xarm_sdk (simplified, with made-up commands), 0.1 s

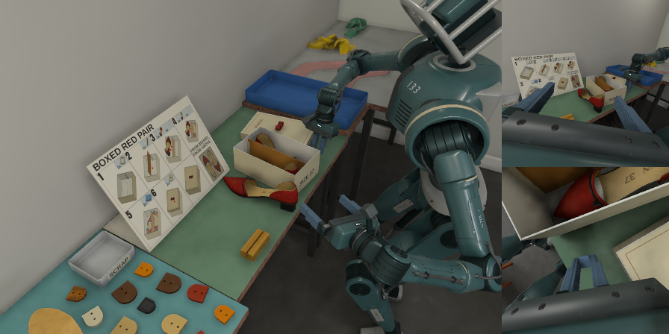R 360 -117 47, 8 15 -99, 86 -50 -1, 20. L 305 380 264, 68 -73 -7, -72 -64 -24, 110. Base. Camera 301 1042 924, 20 -74 -64, -97 -24 -3
right.set_servo_cartesian([360.4, -116.9, 46.5, -179.7, -9.6, 59.7])
right.set_gripper_position(152)
left.set_servo_cartesian([304.9, 380.5, 263.8, -106.0, -75.4, -121.8])
left.set_gripper_position(850)
base.move(0.0, 0.0, 0.0)

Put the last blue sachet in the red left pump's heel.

right.set_servo_cartesian([363.2, -110.6, 96.4, -176.8, -8.0, 60.5])
right.set_gripper_position(144)
